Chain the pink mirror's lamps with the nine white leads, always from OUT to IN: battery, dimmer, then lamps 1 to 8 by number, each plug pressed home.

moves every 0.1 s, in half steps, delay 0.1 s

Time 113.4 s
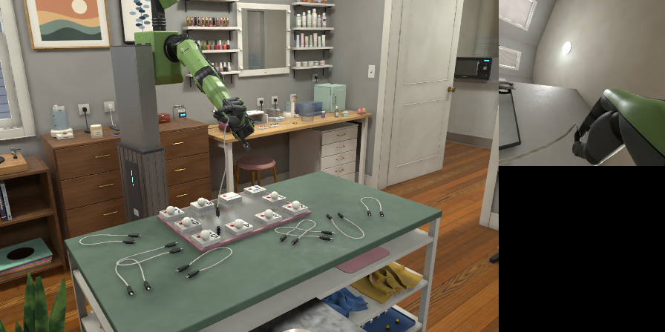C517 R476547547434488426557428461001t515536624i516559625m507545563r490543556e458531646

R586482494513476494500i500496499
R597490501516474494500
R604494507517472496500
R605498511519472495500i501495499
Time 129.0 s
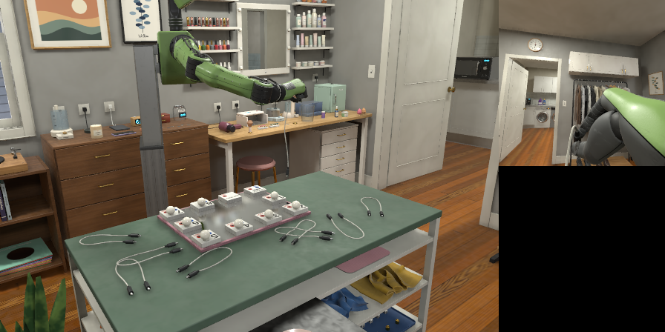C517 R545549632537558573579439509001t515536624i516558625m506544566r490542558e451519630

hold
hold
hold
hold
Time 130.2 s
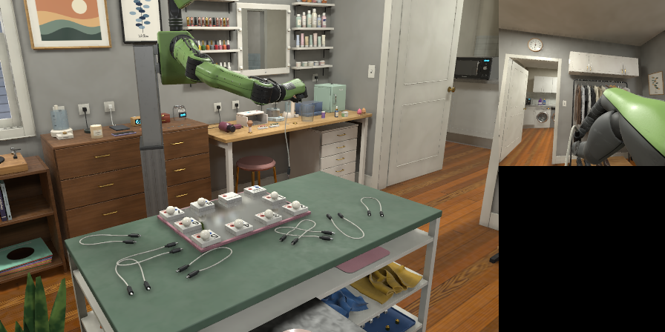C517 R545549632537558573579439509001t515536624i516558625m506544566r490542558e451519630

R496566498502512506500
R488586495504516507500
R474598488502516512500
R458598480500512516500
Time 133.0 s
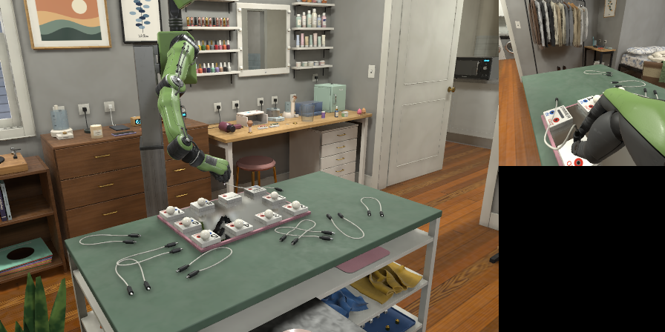C517 R472619601517584551598492480001t516536624i516558626m506544566r490542559e423538632

hold
R501498502
hold
hold
R498498501
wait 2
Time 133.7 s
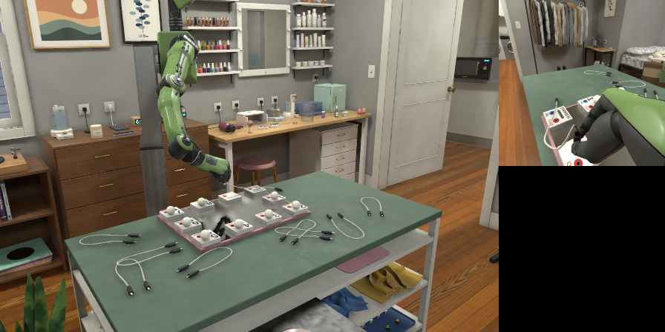C517 R472618601517584551598492480001t516536624i516558626m506544566r490542559e423538632

R499520498503514500500
R496538495504526502500
R496546498504528502500
R499538498501520502500t499505499
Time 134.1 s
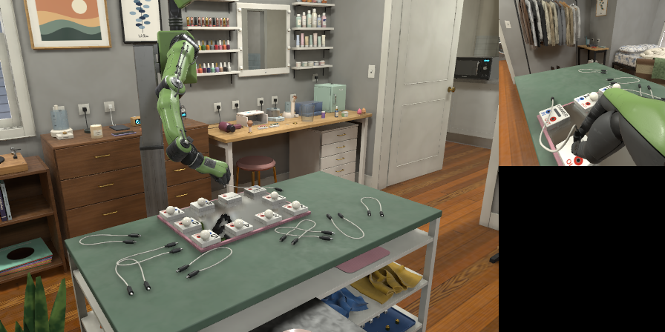C517 R472622600521584550596493471001t516536624i516558626m506544566r490542559e422540634

R497530500498514501500
R499520498498510501500
R500510500
R500504500
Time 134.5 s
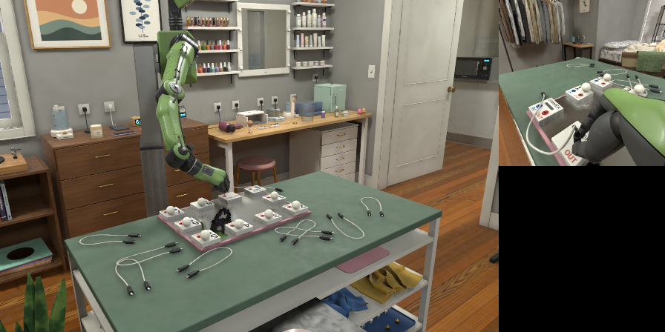C517 R472628600526584548592494461001t515536625i516558626m506544566r490542559e421544636

hold
hold
hold
hold
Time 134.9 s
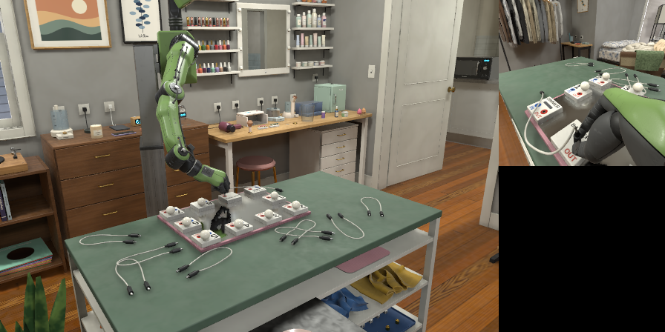C517 R472629600527584548591494460001t515536625i516558626m506544566r490542559e421545637

hold
hold
hold
hold
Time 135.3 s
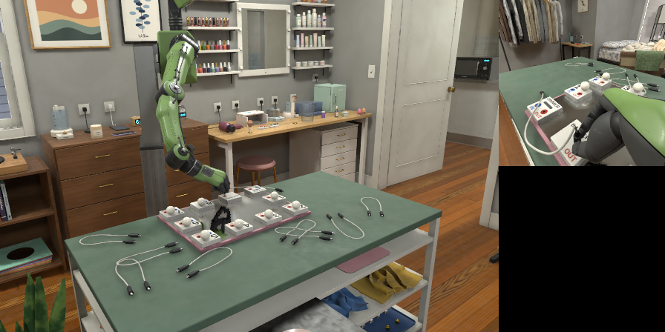C517 R472629600527584548591494460001t515536625i516558626m506544566r490542559e421545636

Rt501505498
hold
R500500500501502502500
R503500500504504507500
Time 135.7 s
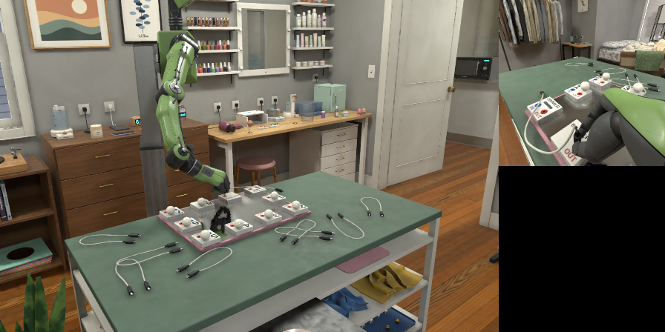C517 R472629600527584548591494460001t515536624i516558626m506544566r490542559e421545636

R503502500505506512500
hold
R500506500500504503500
R500506500500504500500
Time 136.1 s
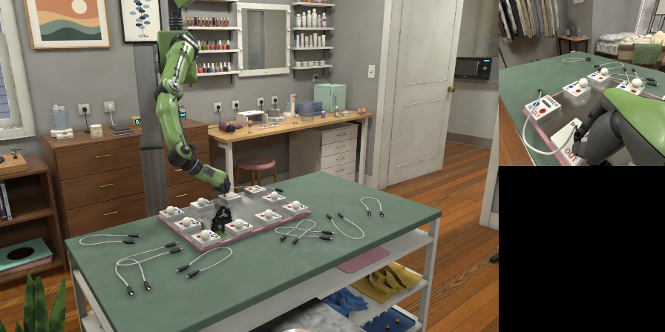C517 R472629600523584549590500457001t515536624i516558626m506544566r490542559e420542635

R498506501
hold
Rt501506498i501493497
R500502500t501508498i501492497m500500499r500500499
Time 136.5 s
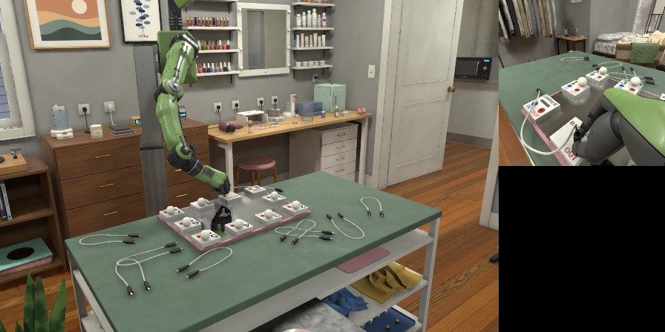C517 R472630600524584548589500455000t515536624i516558626m506544566r490542559e420543636

Rt501509498i501491497m500500498r500500498
Rt501513496i502487495
R498504501500502500500t502516494i503484494m500500498
Rr500501499
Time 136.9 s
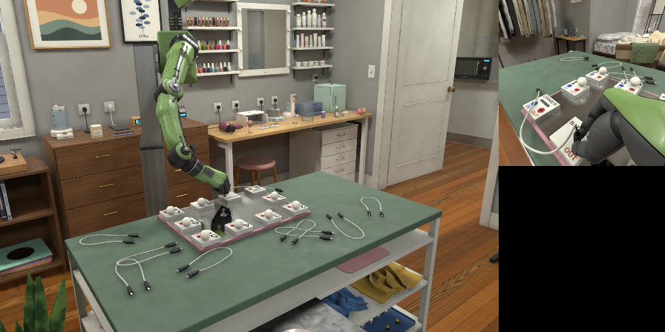C517 R472630600524584548589500455000t515536624i516558625m506545564r490542557e420543636

R500506500t501514495i502486494
Rt501515495i502484494
hold
R500504503
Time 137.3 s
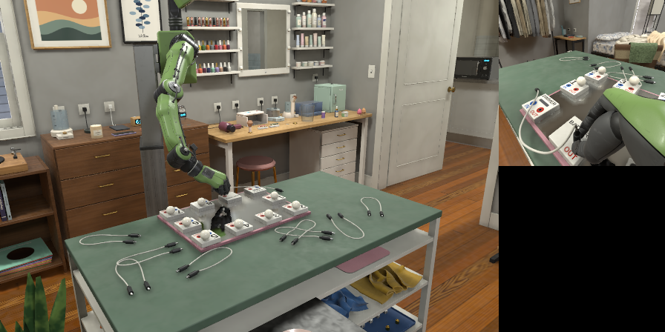C517 R472631600525584548589499454000t516537624i517557625m506545563r490543556e420543636

hold
hold
hold
R500506500500502500500
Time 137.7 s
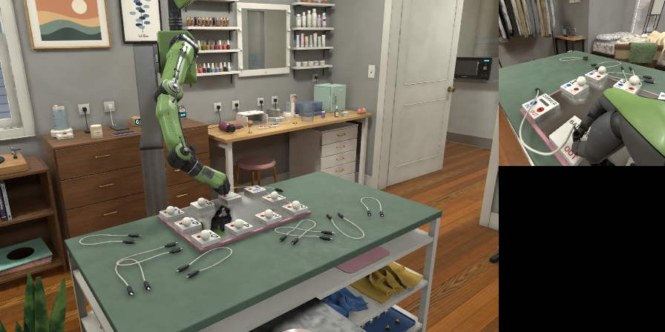C517 R472631600525584548589499454000t516537624i518557625m506545563r490543556e420543636

hold
R501508502500502500500
R501508502500502500500
hold
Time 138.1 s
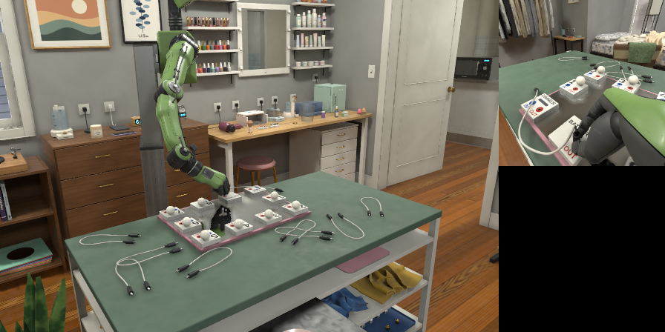C517 R471631600526584547588499453000t516537624i518557625m506545563r490543556e420544636

hold
hold
Rt502516494
hold
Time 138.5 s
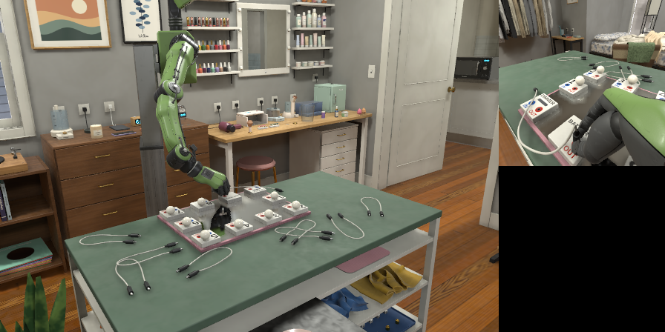C517 R471631600526584547588499453000t516537624i518557625m506545563r490543556e420544636

R503508503500502500500
R503510503
hold
R501510502500502500500
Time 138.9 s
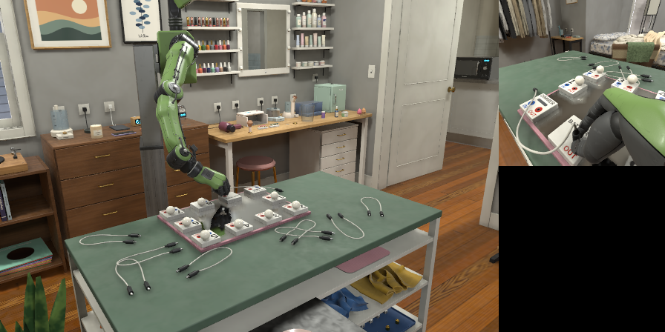C517 R472632600526584547588499452000t517537624i518557625m506545563r490543556e420544636

hold
hold
hold
hold
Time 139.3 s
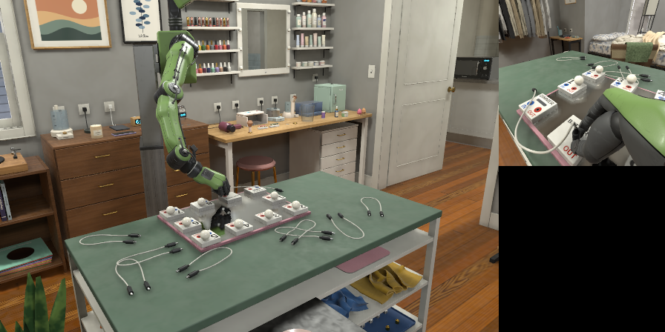C517 R472632600527584547587499451000t518537624i518558625m506545563r490543556e420545637

R501510504
R498512504500502503500
hold
Rt499514495i501484493
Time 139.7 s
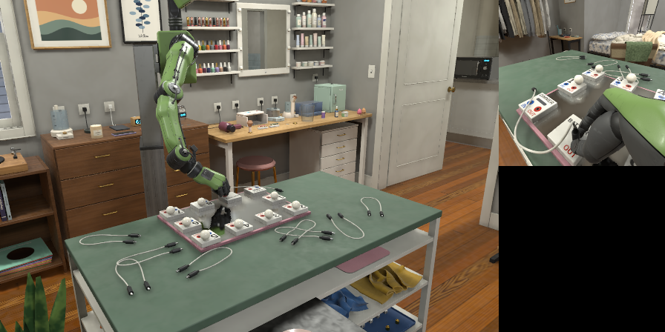C517 R471632600527584547587500451000t518538624i518558625m506545563r490543556e420545637

R501510504
hold
Rt499516495i501483493
R501508504t499517494i501482492
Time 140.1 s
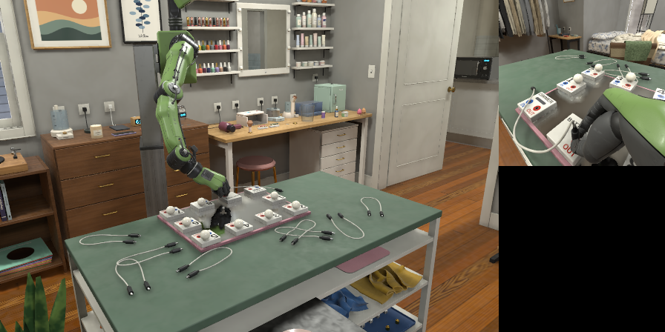C517 R471633600527584547587500451000t518538624i518557625m506545563r490543556e420545637

R501510504500502500500
R500512503
R500514503500504500500
hold
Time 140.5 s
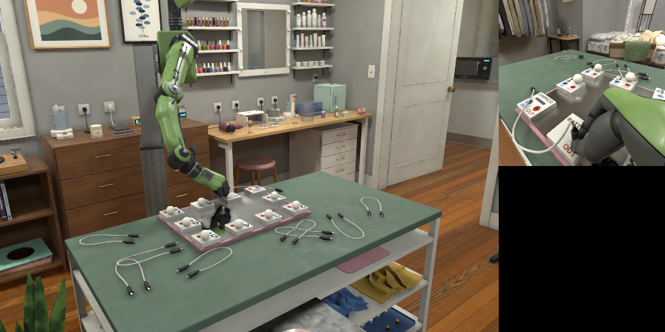C517 R471633600527584546587500450000t518538624i516556624m506544563r490543556e420545637

Rt499518493i503483494
hold
hold
R501510504t499517493i503486494m500501500
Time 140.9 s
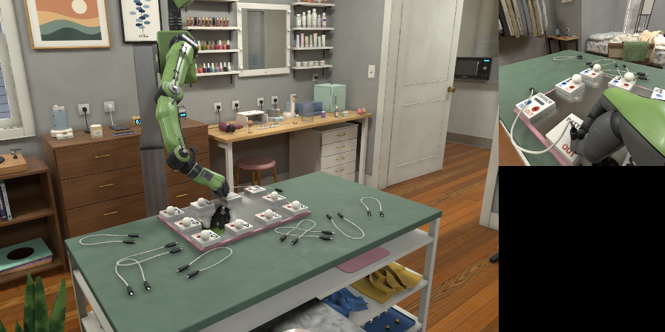C517 R471633599528584546586499449000t519537624i516555624m506544563r490543556e420545637

R501508502t499512496i502490496
Rt499504499i500496499m500499500
R503506503t499499500i499501500m500499500
Rt499498500i499503500
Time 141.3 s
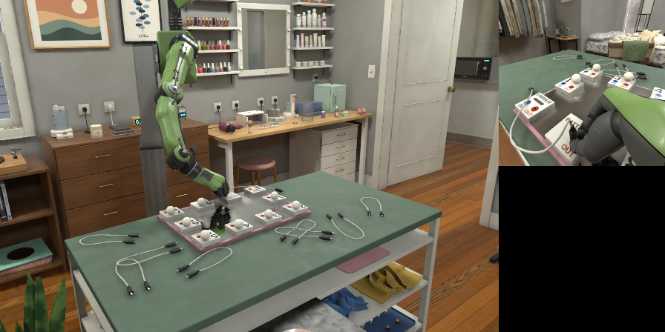C517 R471633599528584546586500449000t519537624i517555624m506544563r490543556e420545637

R503506503500500500500t499497500i499504500
Rt499496500i499505501
R501506504i499505501
Rt499496500i499506501
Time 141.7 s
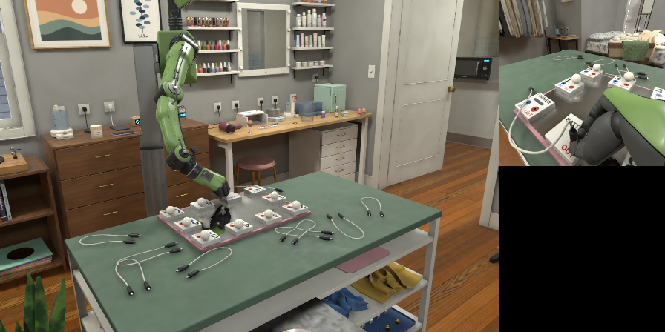C517 R471633599528584547586500449001t519534624i516556624m506544563r490543556e420545637

Rt499496500i499507501
Rt499496501i499508502
R503502503500498500500t499496501
R505488506500490500500i499508502
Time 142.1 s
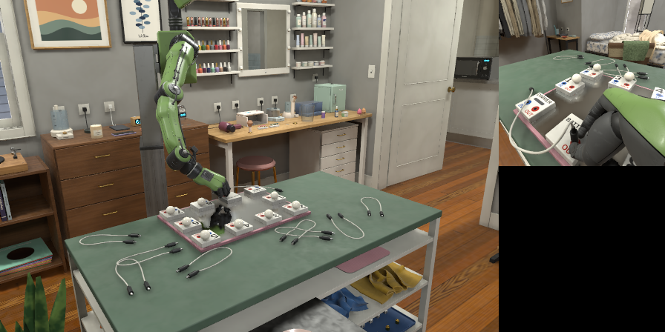C517 R472633599528584547586500449004t519532623i516558623m506544563r490543556e420545637

R508474506500482500500
R508476504500484500500t499500500i499502500m500500502r500499502
R503488503t498500500i500499500m500500504r500499505
R500496503t498501500i500498500m500500504r500499505
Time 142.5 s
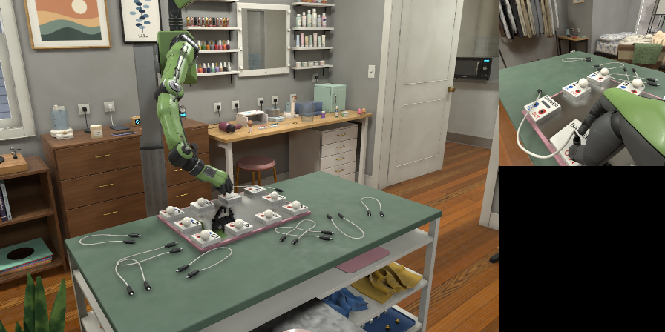C517 R473629600523584549590500457010t518529624i515565625m506544564r490543557e420542635

Rt498500500r500499505
Ri500499500m500498504r500498504
Rm500498505r500498504
R497500503t499501500i500499500m500500506r500499503
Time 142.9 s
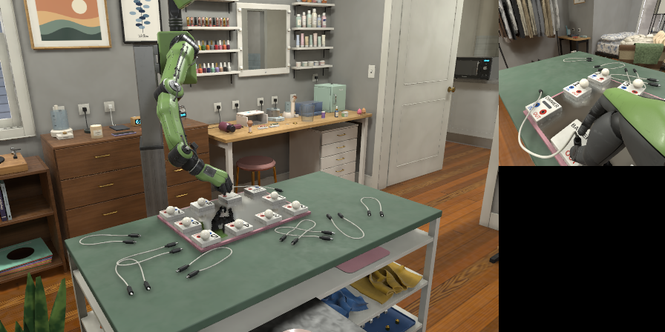C517 R473629600523584549591500458008t516530624i515564625m506543569r490541564e420542635

R494498505498496501500t500507498i501494498m500501503r500500501
R492496506t499504500i500496500m500501503r500500501
R497498503500496500500
Rt500501501i500499501
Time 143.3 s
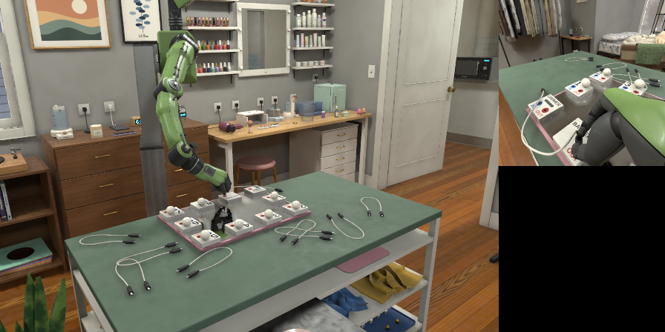C517 R471629601522584549591500459003t515534624i516560625m507543574r490540566e420541635

R500500500t500503500i500496500
Rt500504500
Rt500501500i500499500
Rt501506498i501493498m500500499r500500499
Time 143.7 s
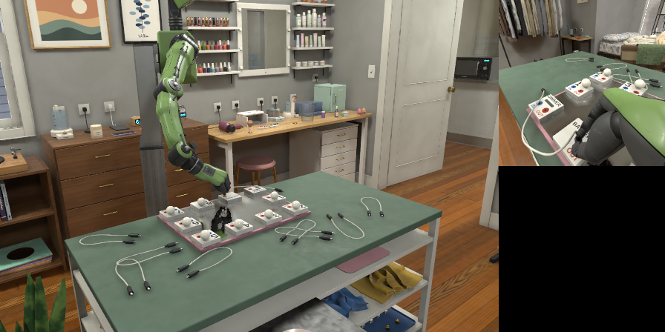C517 R471629601522584549592500460001t515535625i516559626m507543574r490540566e420541635

Rt501513495i502487495m500500497r500500497
Rt502516494i503484493
Rm500500497r500500497
Rt502516495i503484494m500500497r500500497
